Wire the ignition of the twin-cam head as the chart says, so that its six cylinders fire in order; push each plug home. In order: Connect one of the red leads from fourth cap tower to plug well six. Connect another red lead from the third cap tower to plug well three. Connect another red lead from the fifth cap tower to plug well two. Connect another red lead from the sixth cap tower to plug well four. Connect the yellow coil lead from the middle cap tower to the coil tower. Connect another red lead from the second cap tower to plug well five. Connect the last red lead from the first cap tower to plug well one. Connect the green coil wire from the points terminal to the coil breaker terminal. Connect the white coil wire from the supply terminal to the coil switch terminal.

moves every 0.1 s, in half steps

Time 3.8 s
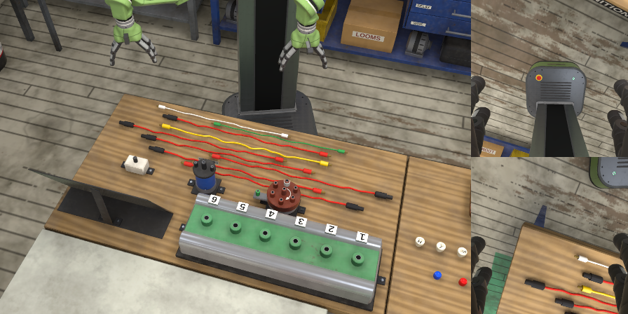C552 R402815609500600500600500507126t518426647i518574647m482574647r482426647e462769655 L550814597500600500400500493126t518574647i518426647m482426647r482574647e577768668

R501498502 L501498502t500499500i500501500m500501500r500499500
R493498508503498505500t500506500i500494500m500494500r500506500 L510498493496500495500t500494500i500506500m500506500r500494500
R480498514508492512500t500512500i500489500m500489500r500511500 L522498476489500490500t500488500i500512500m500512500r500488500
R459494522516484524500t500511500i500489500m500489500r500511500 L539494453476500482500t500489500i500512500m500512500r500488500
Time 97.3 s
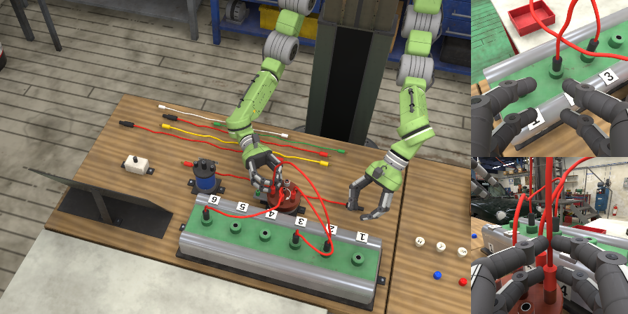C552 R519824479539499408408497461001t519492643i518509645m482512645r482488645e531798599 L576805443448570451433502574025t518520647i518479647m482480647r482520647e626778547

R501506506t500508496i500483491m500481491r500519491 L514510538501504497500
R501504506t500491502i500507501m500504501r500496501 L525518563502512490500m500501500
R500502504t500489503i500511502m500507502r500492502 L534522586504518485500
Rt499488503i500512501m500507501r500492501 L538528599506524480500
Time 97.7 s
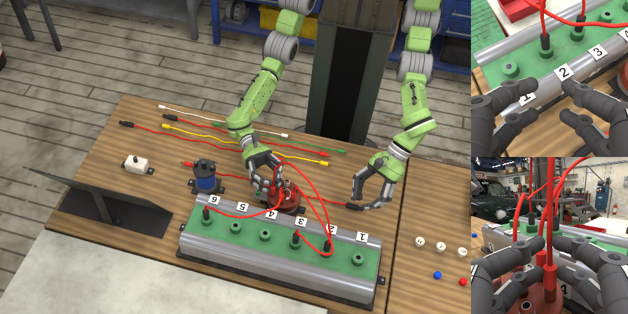C552 R519825479539500408408498461011t519486645i518513646m482515646r482485646e531798600 L581809455450574456438505578022t518519647i518481647m482481647r482519647e629782556

R500496504t499494502i500508501m500506501r500494501 L539528605507530477500
R499494507t500499500i500502500m500502500r500498500 L528522606508534474500
R498496510 L510512606507534472500
R492496521m500499500r500501500 L482500602507534472500
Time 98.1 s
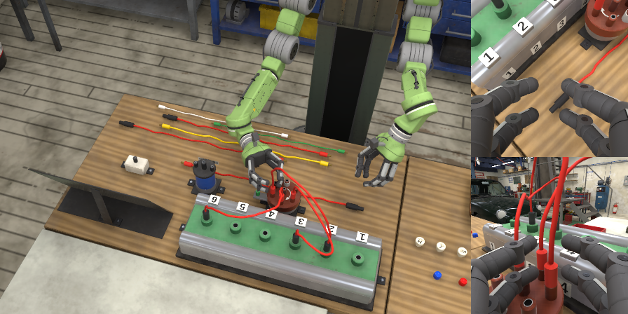C552 R519824480539500408408498461023t518480646i518520646m482520647r482480646e531798601 L586814478456584469459511590022t518519647i518481647m482481647r482519647e632783569

R484492536i500499500 L459490599510534473500
R477488551501500502500 L440484597510534473500e477486508
R471486560504500503500 L430482595509534472500
R466488563509498509500 L431494592507534472500
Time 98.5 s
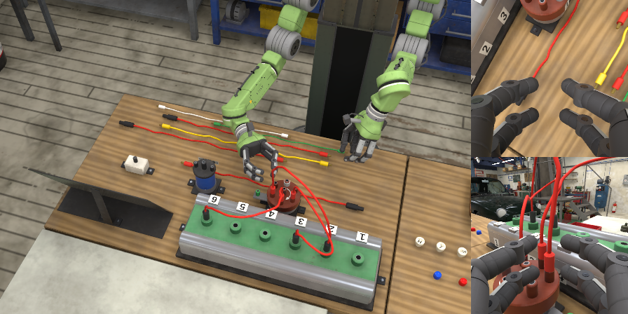C552 R514822490538502408408497462022t519481646i518519646m482519647r482481646e534798608 L575811499468593483484512598022t518519647i518481647m482481647r482519647e628781573

R461492558514496516500t500499500i500501500m500501500r500499500 L439512591510534473500
R458494551519494522500 L448536587510534473500
R455498546523494525500 L457558582508532474500
R451498541527494529500i500501500 L465576576506530475500
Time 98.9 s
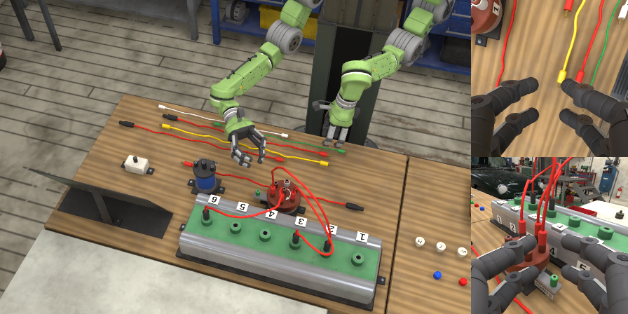C552 R506821500540517410410490458024t519480646i518520646m482520647r482480647e534797611 L565816515483598493507508599022t518519647i518481647m482481647r482519647e623779576

R451500541528492531500 L472582571507530477500
R453498540530492530500 L478582557508524483500
R453500540530492530500 L484576541504516489500
R453500540528492531500 L493560523502508495500
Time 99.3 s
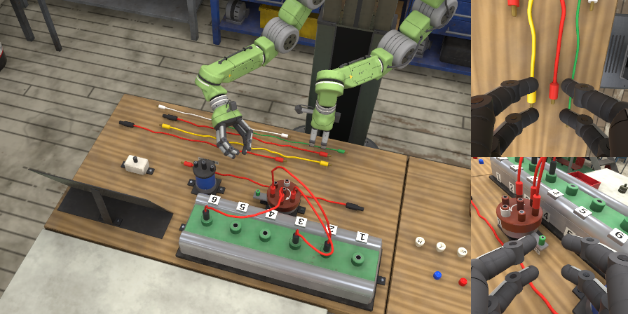C552 R494823510537547420416480449025t519480646i518520646m482520647r482480647e531793610 L559836530499600500528501596022t518519647i518481647m482481647r482519647e620783577

R453500540528494531500 L501540511501504497500
R454498537531494532500 L502520504
R454498537531492532500 L501506502
R452498534528492531500
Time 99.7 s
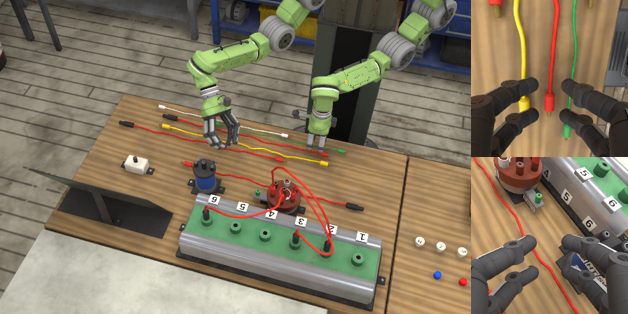C552 R484824518529567432423473442025t519480646i518520646m482520647r482480647e527790608 L559842531500600500530500595022t518519647i518481647m482481647r482519647e620785578

R450498530528492531500
R448498527530494530500
R446498526530494530500
R447496523528494531500
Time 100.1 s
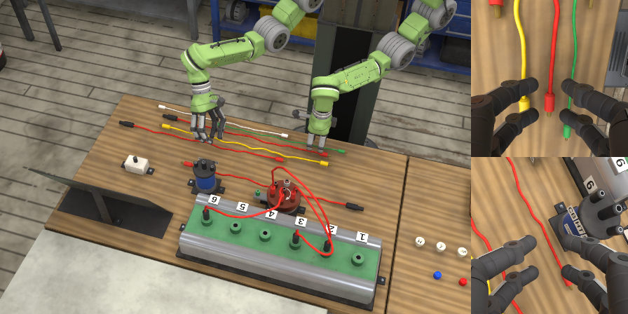C552 R471825526513586451434470431025t519480646i518520646m482520647r482480647e522787603 L559842531500600500530500595022t518519647i518481647m482481647r482519647e620785578

R447496523529492533500
R447498523531492532500
R448498525530494530500
R450498526528494531500 L503500501
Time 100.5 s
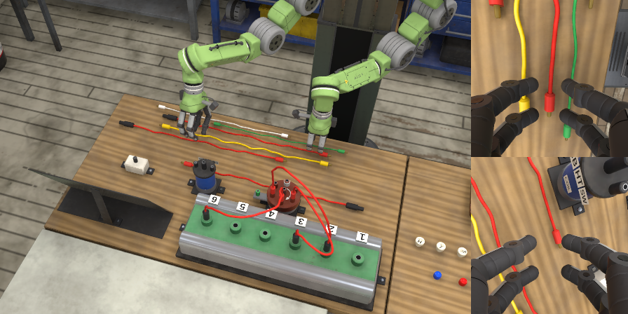C552 R458825531494596471445473421025t519480646i518520646m482520647r482480647e518785598 L559842531500600500530500595022t518519647i518481647m482481647r482519647e620785578

R456498529529494533500
R466502536529494533500
R477504544528492531500
R487508553528492531500
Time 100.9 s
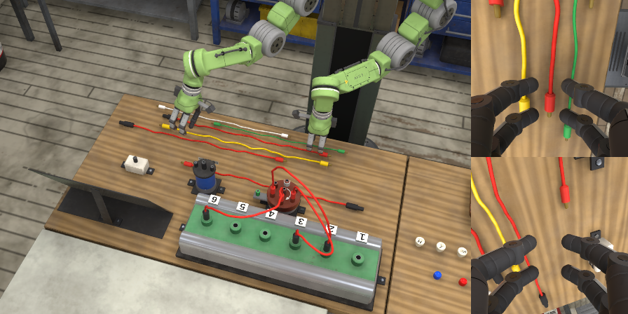C552 R449825538475596488454478414025t519480646i518520646m482520647r482480647e519786597 L559842531500600500530500595022t518519647i518481647m482481647r482519647e620785578

R494510558529494533500
R498512561529494533500
R499512563528494531500
R499512563528494531500
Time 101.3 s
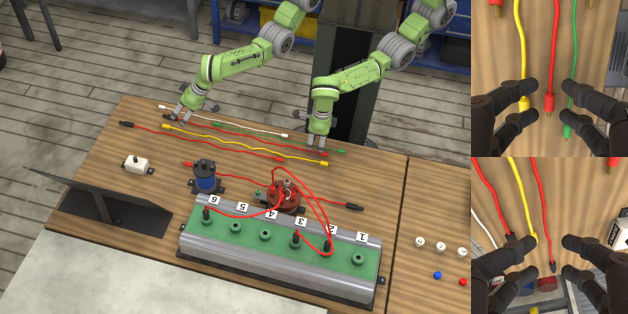C552 R447828552451587508464488408025t519480646i518520646m482520647r482480647e528792603 L559842531500600500530500595022t518519647i518481647m482481647r482519647e620785578

R500514562527494529500
R499518558525494526500
R499522554519496522500
R500530542513498514500
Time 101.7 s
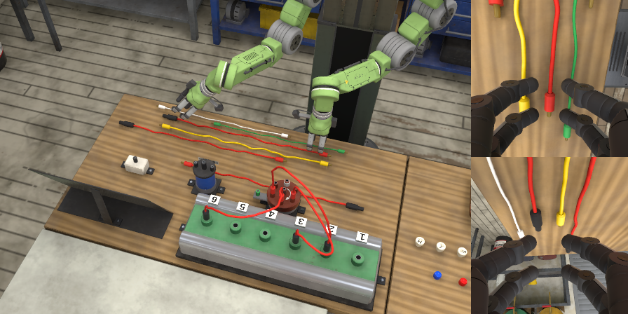C552 R445831565435574519469498405025t519480646i518520646m482520647r482480647e535796611 L559842531500600500530500595022t518519647i518481647m482481647r482519647e620785578

R501538530508498507500
R499536516
R501528506
R503516501
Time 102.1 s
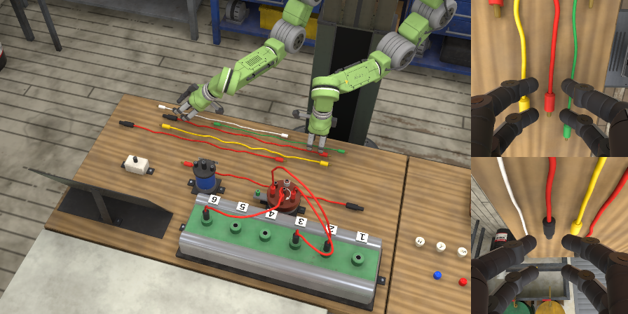C552 R445839569433571521470501405025t519480646i518520646m482520647r482480647e538798614 L559842531500600500530500595022t518519647i518481647m482481647r482519647e620785578

R503504501
hold
hold
hold
hold
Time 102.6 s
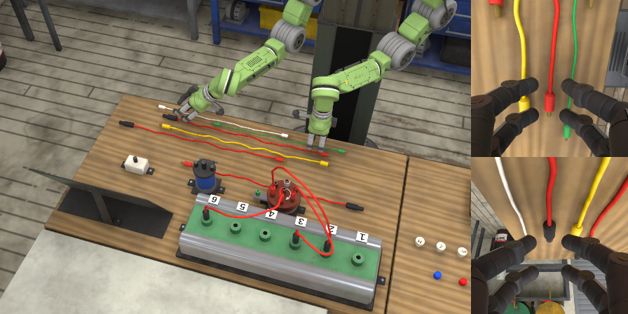C552 R445839569433571521470500405025t519480646i518520646m482520647r482480647e538798614 L559842531500600500530500595022t518519647i518481647m482481647r482519647e620785578

R491506504 L503508501
R477514508498502501500 L504518503
R468524513 L504528503500502500500
R465534514500502500500 L503534501
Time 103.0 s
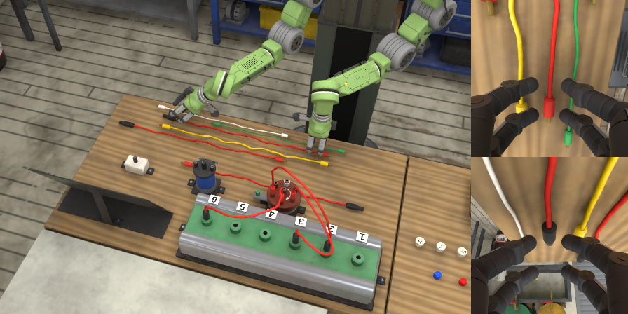C552 R440844571433571522469500405025t519480646i518520646m482520647r482480647e536798613 L559846531500600500531500595022t518519647i518481647m482481647r482519647e620786578

R468536513e489502490 L501536502e501520502
R476534509e487508491 L504532503e500512500
R489524505e494506496 L504522503e501512502
R499512503e496504497 L504514503e501506502
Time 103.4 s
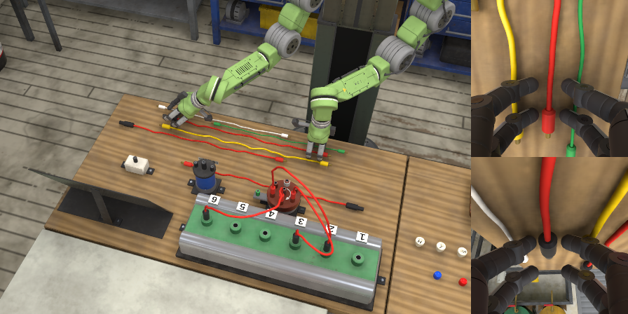C552 R435849572433571522469500405024t518480646i518520646m482520647r482480647e533799611 L559852531500600500531500595022t518519647i518481647m482481647r482519647e620789578

R504508503500502500500e500500500 L501504502498500501500e500504500
hold
R503508501500500500500t500499501
Rt500502501i500499501m500497500r500503500 Lt500497500i500503500m500503500r500497500
Rt500504501i500497501m500494500r500505500 Lt500495500i500505500m500505500r500495500
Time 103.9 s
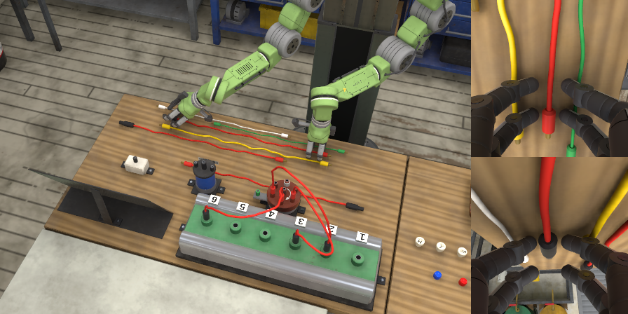C552 R435850572432570522468499405024t518480647i518520646m482520647r482480647e533799611 L559852531500600500531500595021t518519647i518481647m482481647r482519647e620789578

Rt500505500i500496501 Lt500495500
Rt501506500i500495500m500494500r500505500 Lt500495500i500505500m500505500r500495500
Rt501506499i500494500m500494500r500505500 Lt500495500i500505500m500505500r500495500
Rt501506500m500494500r500505500 Lt500499499i500501499m500502499r500498499
